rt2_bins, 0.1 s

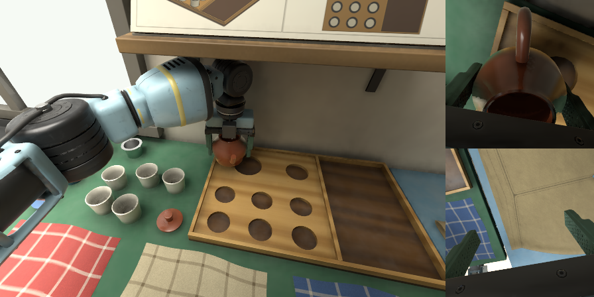R 383 -484 1025, 0 0 -100, 0 -100 0, 110. L 651 84 838, 1 0 -100, 12 -99 0, 94. Base. Head 12 40. Camera 231 17 1205, 75 15 -64, 20 -98 0

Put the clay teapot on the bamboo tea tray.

0 128 128 128 128 128 128 0 128 124 129 128 128 142 50 128 128 128 128 128
